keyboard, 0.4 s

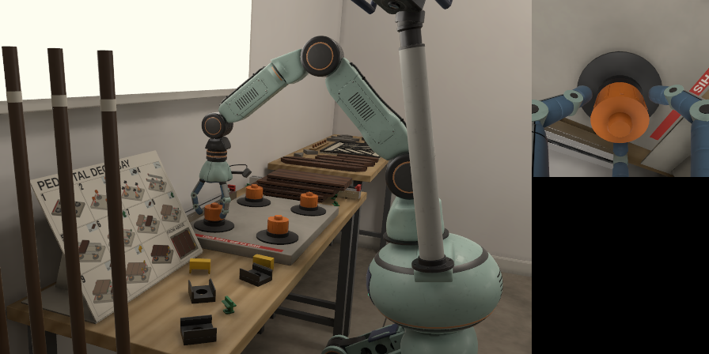R -130 419 1393, -1 100 -1, -40 -1 -92, 69, tips 0 -43 147, 37 21 146, -37 21 147. Base. Camera 499, 1 22 98, 100 -5 0

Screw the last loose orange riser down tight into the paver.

> q48
